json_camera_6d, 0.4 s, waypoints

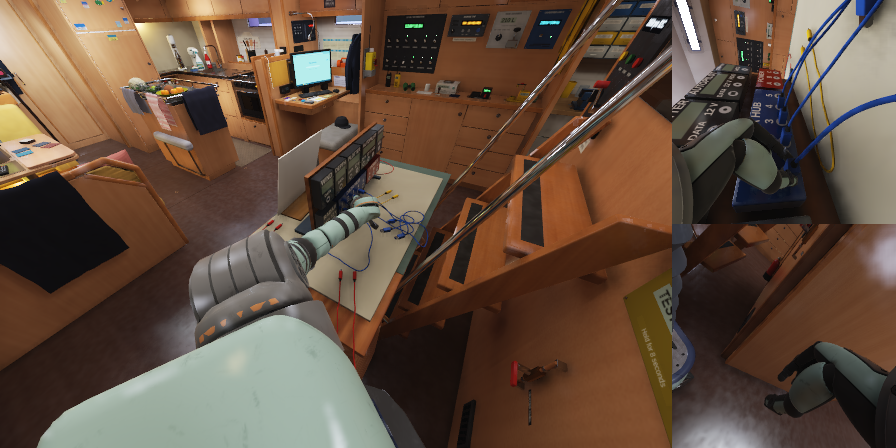R 294 859 352, 3 74 68, 79 -43 43, 13, tips 13 22 105, 13 57 105, 6 37 62. L 49 -59 917, -51 34 79, -28 80 -53, 4, tips 5 -24 104, 14 -43 104, 5 -38 53. Base. Head 62 42. Camera 1488, -3 -73 -68
{"right": {"position": [0.294, 0.859, 0.352], "rotation": [-0.608, -0.523, 0.597, 0.793, -0.429, 0.432], "gripper": 0.013, "thumb": [0.013, 0.022, 0.105], "index": [0.013, 0.057, 0.105], "middle": [0.006, 0.037, 0.062]}, "left": {"position": [0.049, -0.059, 0.917], "rotation": [0.815, 0.487, 0.313, -0.277, 0.803, -0.528], "gripper": 0.004, "thumb": [0.005, -0.024, 0.104], "index": [0.014, -0.043, 0.104], "middle": [0.005, -0.038, 0.053]}, "base": [0.000, 0.000, 0.000], "head": [1.084, 0.731]}

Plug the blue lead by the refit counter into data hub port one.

{"right": {"position": [0.295, 0.860, 0.352], "rotation": [-0.608, -0.522, 0.597, 0.793, -0.430, 0.431], "gripper": 0.014, "thumb": [0.013, 0.021, 0.105], "index": [0.012, 0.058, 0.105], "middle": [0.006, 0.037, 0.062]}, "left": {"position": [0.043, -0.062, 0.920], "rotation": [0.814, 0.492, 0.309, -0.283, 0.800, -0.529], "gripper": 0.000, "thumb": [0.018, -0.065, 0.083], "index": [0.022, -0.013, 0.082], "middle": [0.005, -0.038, 0.053]}, "base": [0.000, 0.000, 0.000], "head": [1.084, 0.731]}
